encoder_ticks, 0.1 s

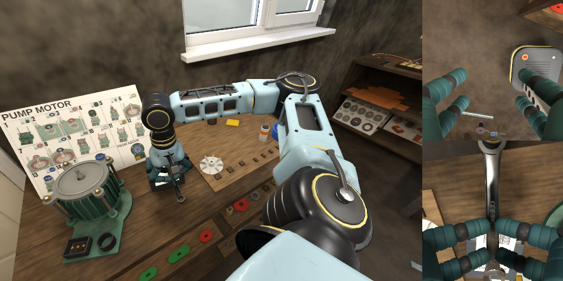R joints 106 72 -105 123 95 -87 -12, 396 -270 141, 0 1 -100, 46 89 1, 3, tips 19 -10 109, 19 10 109, -19 10 109, -19 -10 109. L joints 129 102 -101 128 -79 115 -60, 303 400 241, 0 0 -100, 0 -100 0, 56, tips 19 36 131, 19 -36 131, -19 -37 131, -19 36 131. Torso joints 619. Base. Head -53 41. Camera 103 -68 569, 45 -61 -65, -80 -60 0
3254,2869,856,3451,3125,1056,1906,3,19,-10,109,19,10,109,-19,10,109,-19,-10,109,3512,3208,899,3505,1153,3361,1361,56,19,36,131,19,-36,131,-19,-37,131,-19,36,131,619,0,0,2048,1441,2509

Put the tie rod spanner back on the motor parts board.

3229,2991,844,3423,3075,1054,1751,0,19,-3,104,17,0,102,-21,-2,99,-21,1,101,3511,3208,899,3505,1152,3361,1361,56,19,36,131,19,-37,131,-19,-37,131,-19,36,131,620,0,0,2048,1442,2509
